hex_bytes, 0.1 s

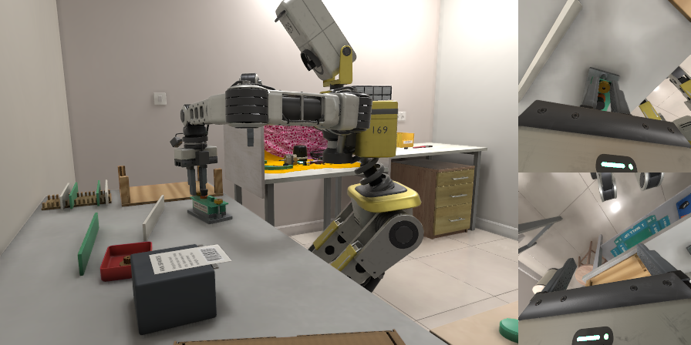R -32 108 1296, 0 100 0, 0 0 -100, 110. L -177 216 995, 0 100 0, 78 -1 63, 21. Base. Camera 1022, 0 17 99, 100 2 0

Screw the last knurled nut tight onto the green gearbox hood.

80080080080080080000080080B800800800AADFF6800800800
